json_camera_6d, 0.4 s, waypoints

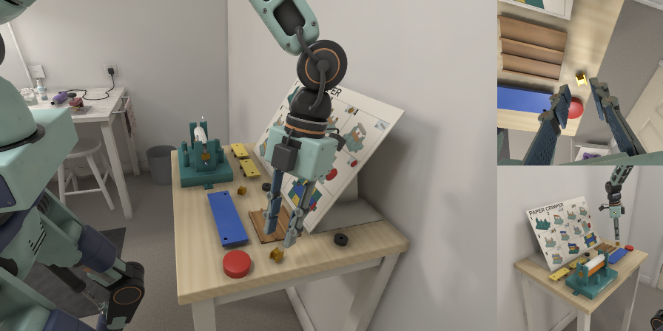R 59 116 472, -15 92 36, 71 36 -61, 34. Base. Camera 399, 2 -87 -49
{"arm": {"position": [0.059, 0.116, 0.472], "rotation": [0.690, -0.162, 0.706, 0.708, 0.357, -0.609], "gripper": 0.034}, "base": [0.000, 0.000, 0.000]}

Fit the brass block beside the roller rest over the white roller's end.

{"arm": {"position": [0.057, 0.151, 0.486], "rotation": [0.709, -0.165, 0.685, 0.689, 0.367, -0.625], "gripper": 0.034}, "base": [0.000, 0.000, 0.000]}
